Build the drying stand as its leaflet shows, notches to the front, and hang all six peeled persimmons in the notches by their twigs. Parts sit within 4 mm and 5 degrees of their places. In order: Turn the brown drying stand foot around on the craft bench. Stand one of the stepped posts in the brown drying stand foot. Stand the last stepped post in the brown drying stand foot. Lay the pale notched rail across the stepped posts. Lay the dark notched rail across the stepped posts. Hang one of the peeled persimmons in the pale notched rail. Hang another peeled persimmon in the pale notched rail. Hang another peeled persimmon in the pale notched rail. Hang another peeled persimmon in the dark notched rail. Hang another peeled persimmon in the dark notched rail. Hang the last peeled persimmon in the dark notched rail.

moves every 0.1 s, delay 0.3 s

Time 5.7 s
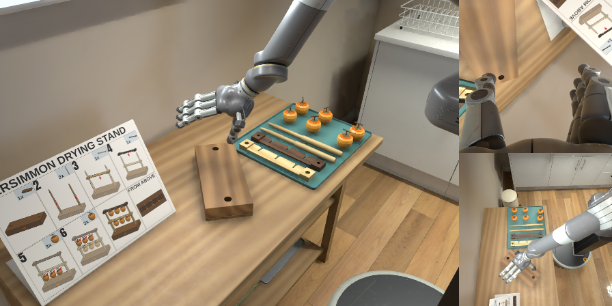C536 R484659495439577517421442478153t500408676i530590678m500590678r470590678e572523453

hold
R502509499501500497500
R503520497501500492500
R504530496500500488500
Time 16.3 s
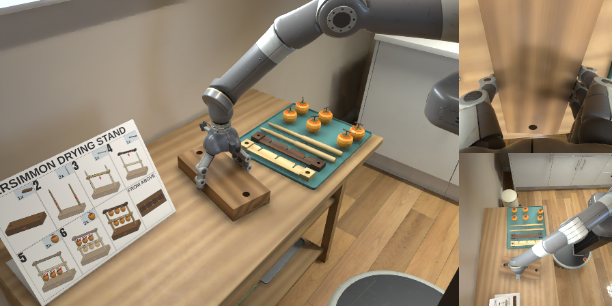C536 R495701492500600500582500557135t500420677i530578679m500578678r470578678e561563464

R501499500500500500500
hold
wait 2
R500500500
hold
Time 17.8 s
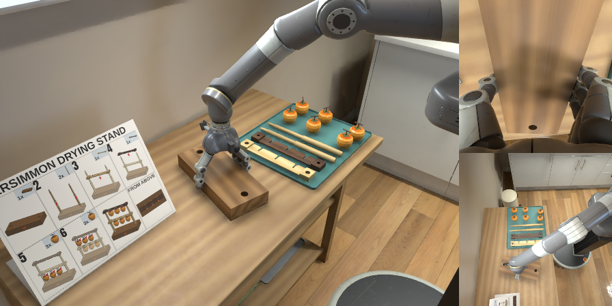C536 R494701492500600500582500557138t500419676i530579678m500579678r470579678e561564464

Rt500494501
Rt500493500i500506500m500506500r500506500
hold
hold
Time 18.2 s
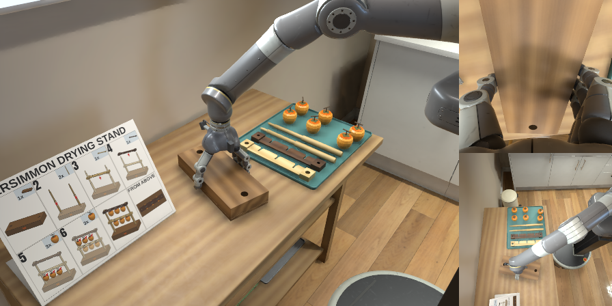C536 R494700493500600500582500557151t500412676i530586678m500586678r470586678e561564464

R501492500
R502479501i500499500m500499500r500499500
R511471505t500509500i500491500m500490500r500491500
R524471511500498499500t500512500i500488500m500488500r500488500
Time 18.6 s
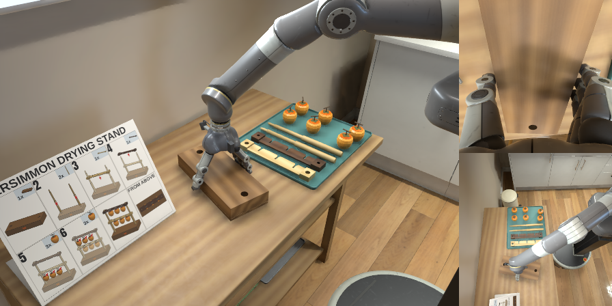C536 R495700492500600500582500557153t500408676i530590678m500590678r470590678e561562464

R536479517500497499500t500510499i500489500m500489500r500489500
R544489521500497500500t500508498i500490499m500489499r500489499
R548496523500497499500t500507499i500490500m500489500r500489500
R548498523500497499500t500507500i500490500m500489500r500489500
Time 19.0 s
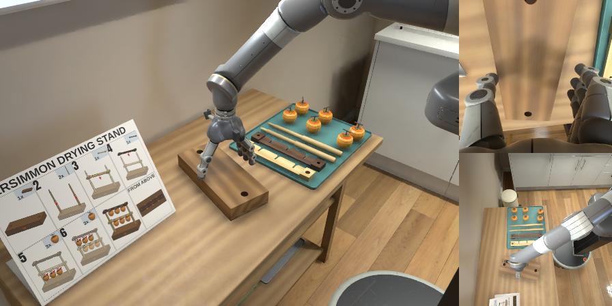C536 R504688497500600500581500559137t500418677i530578679m500578678r470578678e564546466

R548498522500496499500t500507500i500489500m500488500r500488500
R548497523500496499500t500508500i500489500m500488500r500489500
R548497524499496500500t500508500i500489500m500488500r500489500
R548497524499496500500t500509500i500489500m500488500r500488500
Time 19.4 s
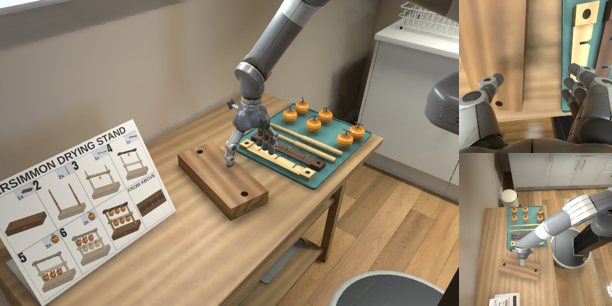C536 R525687507500600501578500563116t500426676i530566678m500565678r470565678e570535475

R547497525500496499500t500509500i500489500m500488500r500488500
R545496525500496499500t500510500i500489500m500488500r500488500
R544496528500495499500t500511500i500488500m500488500r500488500
R543496532500495500500t500511500i500488500m500488500r500488500
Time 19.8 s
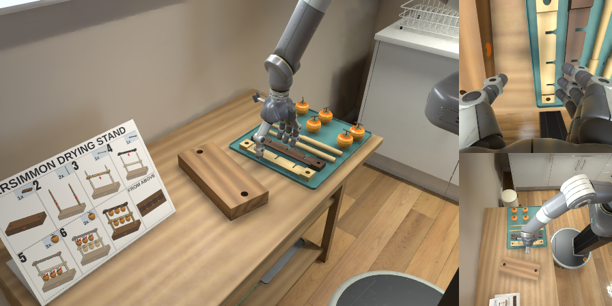C536 R544686516499600500574500567095t500434676i530554678m500552678r470553678e579528488

R539498533500495500500t500510500i500488500m500488500r500488500e527495533
R533500532500495499500t500511500i500488500m500488500r500488500
R524506524500497499500t500511500i500487500m500488500r500487500
R514513515500498500500t500512500i500489500m500495500r500495500
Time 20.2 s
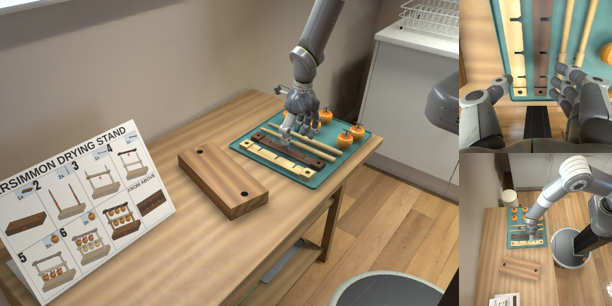C536 R565684531500600501568500573066t500447676i530539678m500536678r470537678e590524502

R507517508t500512500i500494500m500495500r500495500
R503517504t500513500i500496500
R500513500t500513500m500498500
R500506499t500504498i500497499m500497499r500497499
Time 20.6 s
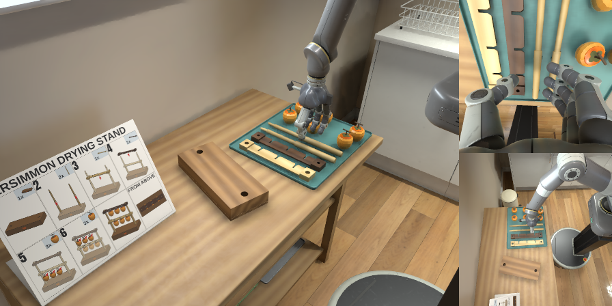C536 R572688538500600500565500576046t500458676i530527679m500526678r470527678e594528510

Rt500512496i500493498m500493498r500492498
Rt500504499i500498500m500499500r500498500
Rt500513497i500495499m500495499r500495499
Rt500500502i500504501m500504501r500504501
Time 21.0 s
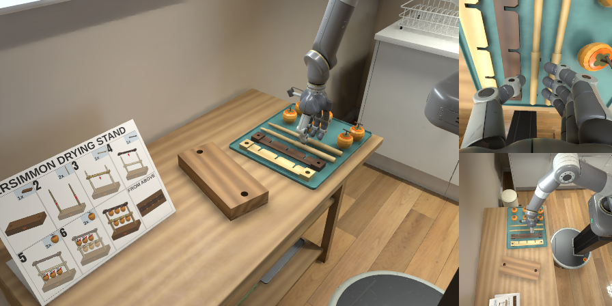C536 R572692539500600500565500576029t500470675i530522678m500522677r470522678e593531511

hold
hold
R500502500
R500510499
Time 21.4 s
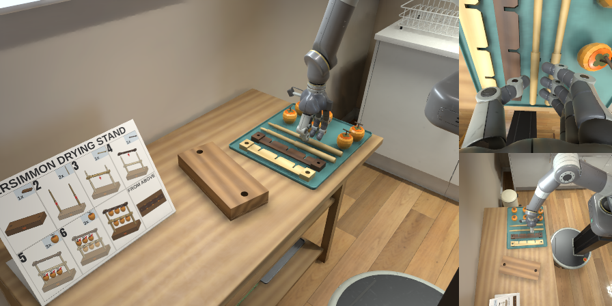C536 R572692539500600500565500576023t500476675i530522678m500522678r470522678e593531511

R500519498
R500521499
R500518499
R501515499
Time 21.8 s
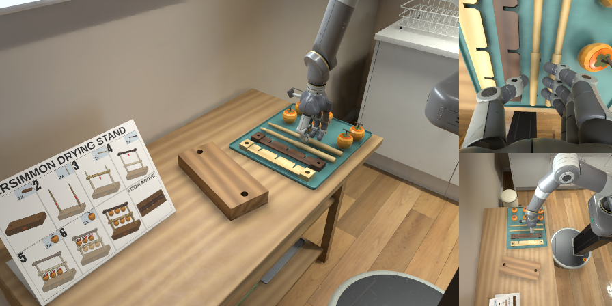C536 R572697539500600500565500576027t500474676i530524678m500524678r470524678e592534512

R501513500
R500508500
hold
R501502500499500500500
